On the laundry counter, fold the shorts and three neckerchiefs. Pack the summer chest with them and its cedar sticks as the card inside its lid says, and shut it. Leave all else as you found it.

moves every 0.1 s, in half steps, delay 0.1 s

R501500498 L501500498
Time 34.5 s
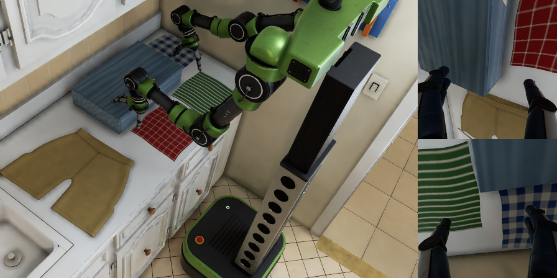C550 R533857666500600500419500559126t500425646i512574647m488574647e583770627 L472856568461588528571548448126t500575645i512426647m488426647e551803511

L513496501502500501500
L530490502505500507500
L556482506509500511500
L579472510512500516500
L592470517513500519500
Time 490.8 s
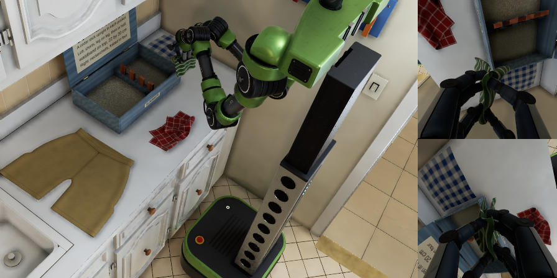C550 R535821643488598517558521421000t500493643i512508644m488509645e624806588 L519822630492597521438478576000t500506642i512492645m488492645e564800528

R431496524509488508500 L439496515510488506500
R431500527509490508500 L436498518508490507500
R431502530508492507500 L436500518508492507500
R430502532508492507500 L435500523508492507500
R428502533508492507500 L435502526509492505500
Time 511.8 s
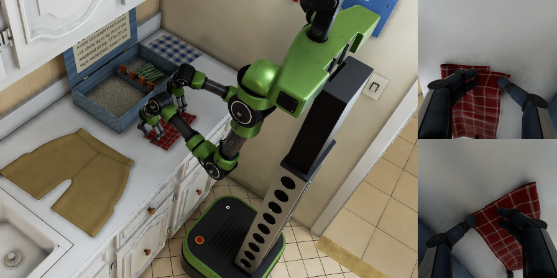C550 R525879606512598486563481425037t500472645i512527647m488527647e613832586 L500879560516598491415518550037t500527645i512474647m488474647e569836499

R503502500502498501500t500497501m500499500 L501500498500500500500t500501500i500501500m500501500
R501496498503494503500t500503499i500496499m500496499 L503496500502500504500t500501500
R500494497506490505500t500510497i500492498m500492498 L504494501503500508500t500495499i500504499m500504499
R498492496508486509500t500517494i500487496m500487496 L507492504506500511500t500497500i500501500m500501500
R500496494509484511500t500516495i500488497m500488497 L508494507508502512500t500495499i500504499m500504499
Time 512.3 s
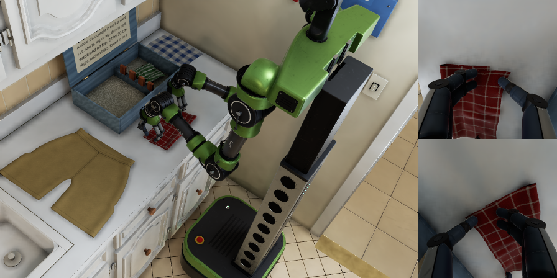C550 R524878606510599489568485428022t500480643i512520645m488520645e615833585 L500878560512599493415514550032t500525645i512476646m488476646e571837498

R498500493509482511500t500494503i500505502m500505502 L510500506508504512500t500501500i500499500m500499500
R495504493509482511500i500509503m500509503 L509504508508504512500t500501500
R495506496509482511500 L508508507506504511500i500499501
R497510497506486508500 L505514504505502510500
R501516498505490504500t500499500 L503516500503502505500
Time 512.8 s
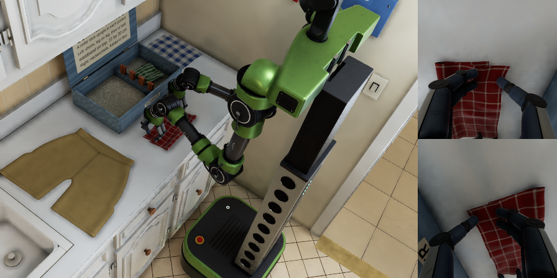C550 R523879605503600497577496437031t500475646i512524647m488524647e620834584 L501879562504600498415504553033t500525645i512475647m488476646e575837494

R501514498 L501514498
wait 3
Rt500499500
R501504498 L503504500i500500499
R501506498 L503508500
L503510500t500500501
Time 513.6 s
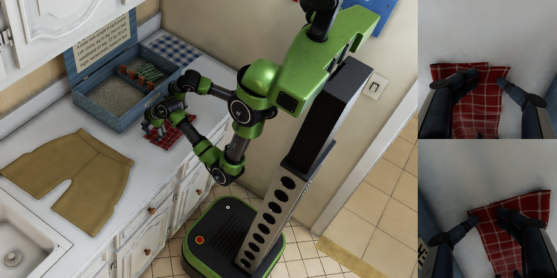C550 R523880605503600498579497438032t500475645i512524647m488524647e620834583 L501880562503600498415503553033t500525645i512476647m488475646e576837493

L501512498t500499500i500502500m500502500
Rt500503499i500497499m500497499 Lt500498500
R501506498t500506499i500495499m500495499 L503510497t500495498i500505499m500504499
Rt500507498i500494498m500494498 Lt500493498i500506499m500505499
R501506498t500506499i500495499m500495499 L504508498
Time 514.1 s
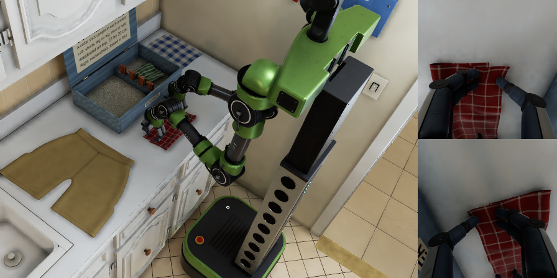C550 R523880605502600498579497438026t500478644i512521646m488521646e620834583 L501880562502600499415502553028t500523644i512478646m488478646e576837493

hold
Rt500501501 Lt500497500i500503500m500503500
R500506500t500499501i500500501m500500501 L500506500t500500501i500501501m500501501
Rt500498501 Lt500501501i500500501m500500501
Lt500502501
L500508500
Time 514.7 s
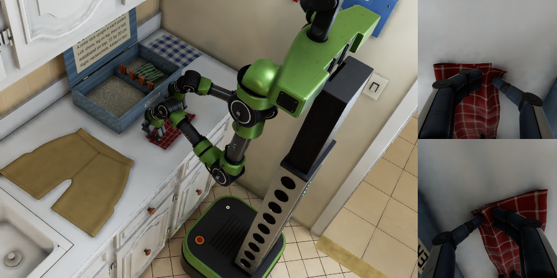C550 R523880605503600498579497438018t500482644i512518646m488518646e620834583 L502881562503600498415503553019t500518644i512482645m488481646e576837493

Rt500497502i500501501m500501501 Lt500502501i500499501
Ri500502501m500502501 Lt500504502i500497501m500498501
Rt500500501i500499500m500499500 Lt500500501i500500501m500501501
Rt500504499i500496499m500496499 Lt500497500i500503500m500503500
R503506500t500503499 Lt500495499i500504499m500505499
R503506500t500503499m500496499 L501508498i500505499
Rt500503500i500497500m500497500 Lt500496499m500504499
R500506500i500497500m500497500 Lt500497499i500503500
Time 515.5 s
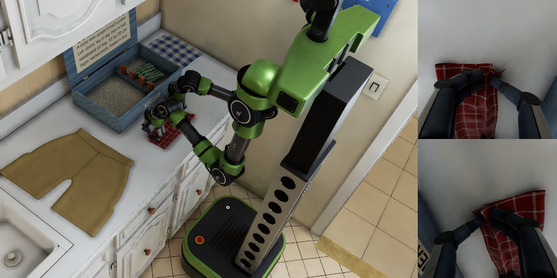C550 R523881605503600498579497438010t500486643i512514645m488514645e621834583 L502881562503600499415503553012t500514644i512485645m488485645e576837493

Rt500502500 Lm500503500
Rt500502500i500497500m500497500 Lt500497499i500502500m500503500
Rt500502500
Ri500498500m500497500 L500508500i500502500
Rt500502500i500498500 Lt500498500m500502500
R503508500i500498500m500498500
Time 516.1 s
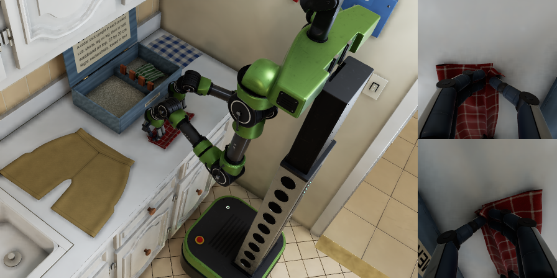C550 R523881605503600498579497438002t500490643i512510645m488509645e620834583 L502881562503600499415503553007t500512643i512488645m488487645e576837493

Rt500502500i500498500m500498500 Lt500498500
R502506501i500498500m500498500 Li500502500m500503500
Rt500502500i500498500
Ri500498500m500498500 Lt500498499
R503508500t500503499
Ri500497499m500497499 L501506498t500497499i500501500
Lt500498500
Lm500502500
Lt500499500
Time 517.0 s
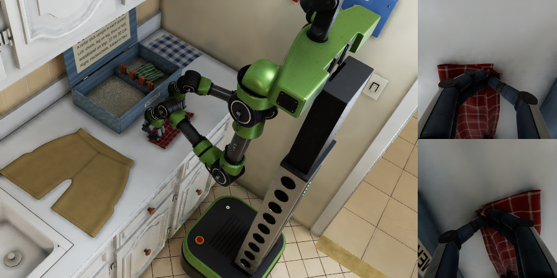C550 R523881605502600498579497438000t500491643i512507644m488508645e620834583 L502881562503600499415503553002t500509643i512490644m488489645e576837493

Ri500499500 Li500501500
Lt500498500m500502500
Rt500505498i500497499m500496499 Lt500496499i500503500m500504499
R502506501t500512495i500492497m500491497 Lt500489495i500508497m500509496
R502504501t500517491i500488494m500486494 L501504498t500484491i500513494m500514494
R502502501t500517491i500487494 L501502498t500485492i500513495
R503498500m500487494 L501498498
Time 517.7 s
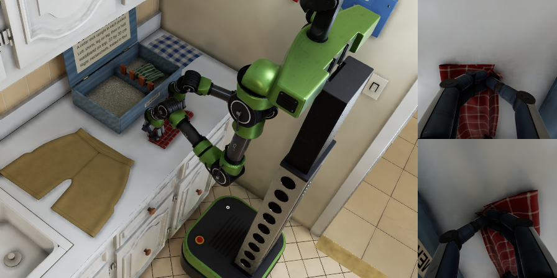C550 R523881605503600498579496438000t500494642i512506644m488507644e620834583 L502881562503600499415503553000t500505641i512493643m488493644e576837493

R503492500 L503492497
R505486497 L505488497m500511495
R508480497502500501500 L510480495i500511495m500512495
R511474494 L511474494t500488494
R514472493 L514470493499500502500
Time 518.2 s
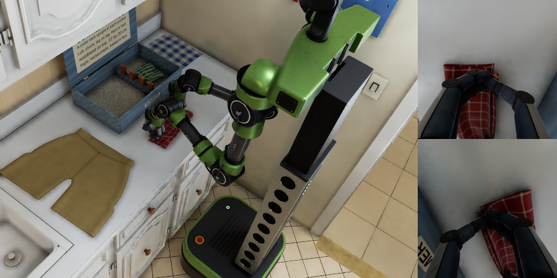C550 R524878605502600498579497438000t500494642i512506644m488506644e621835583 L502878561503600499415503553000t500504641i512495644m488494644e576837493

R515472492 L515472492t500487494
R519474490 L516474490
R521474489 L519474487t500487493i500511495
R523474489 L522476487i500512495m500513495
R523476489 L525476487t500487493
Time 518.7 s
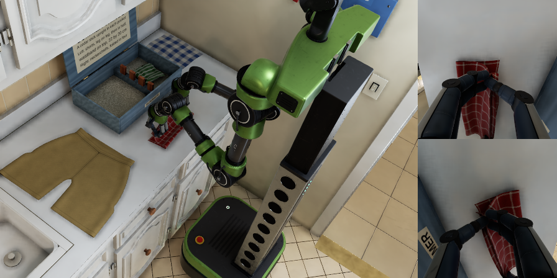C550 R528872603502600498579497438000t500494642i512506644m488506644e624835583 L506871559502600498415503553000t500503641i512494644m488493644e578837491

R521482492 L521482489m500513494
R518488492 L516486490t500486493i500512494m500513494
hold
R505498497 L505498497
Li500513494m500514493
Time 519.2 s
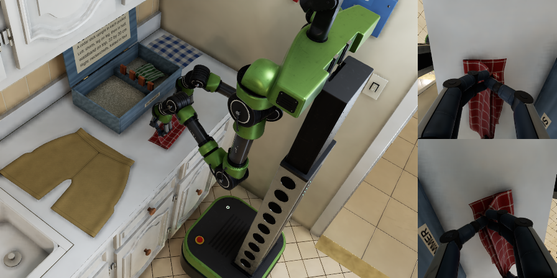C550 R531868601502600498579497438000t500494642i512506644m488506644e626836582 L509868558502600498415503553000t500503642i512495644m488494645e580837489

hold
hold
R505498497 L505498497t500486492
R511492494 L511492494
R518486489 L518486492
R523482486 L523482489
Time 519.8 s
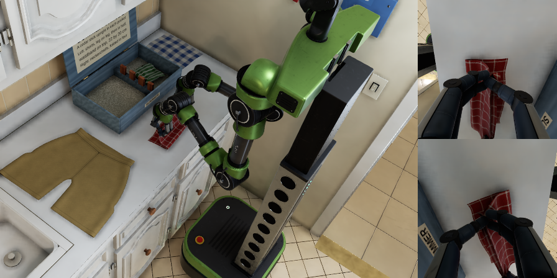C550 R532867600502600498579497438000t500494642i512506644m488506644e627836582 L511866557502600498415503553000t500503641i512495645m488494645e580837489

R527482484 L526482486
R529484485 L527482484
R529486485 L529486485
R530488484 L529488485
R531490482 L532490485
